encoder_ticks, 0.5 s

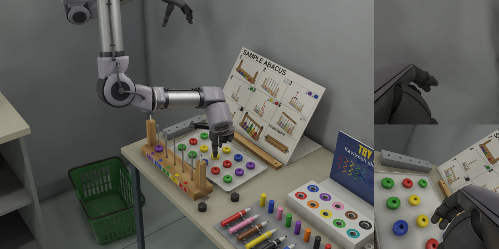R joints -13 22 92 58 -62 -71, 328 -315 94, 0 0 -100, 51 86 0, 43, tips 15 18 125, 23 76 126, 5 76 125, -11 40 66, -27 38 59. L joints -10 19 121 13 -73 10, 425 337 290, 0 0 -100, -100 0 0, 96, tips 15 12 123, 26 -105 124, 5 -106 125, -16 -106 122, -40 -102 103. Torso joints 708. Base. Camera -230 -1516 1073, 29 78 -55, 93 -36 0
1899,2301,3091,2706,1340,1240,43,15,18,125,23,76,126,5,76,125,-11,40,66,-27,38,59,1935,2259,3421,2197,1222,2159,96,15,12,123,26,-105,124,5,-106,125,-16,-106,122,-40,-102,103,708,0,0,2048

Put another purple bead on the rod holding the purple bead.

2144,2299,2697,2777,1306,977,43,16,17,125,24,76,125,5,76,125,-12,40,66,-27,38,59,1935,2260,3421,2198,1222,2160,96,15,12,123,26,-105,124,5,-106,125,-16,-106,122,-40,-102,103,708,0,0,2048
